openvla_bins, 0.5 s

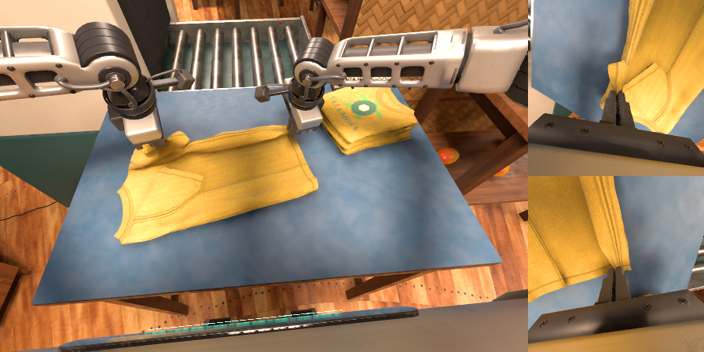R 71 -117 595, -7 33 94, -28 -91 30, 2. L -216 -73 491, -11 35 93, 32 90 -30, 4. Base. Head -5 57. Camera 478, 0 -54 -84

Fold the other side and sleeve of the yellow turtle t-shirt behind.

131 135 124 139 125 130 9 138 160 119 142 105 91 8 128 128 128 128 128
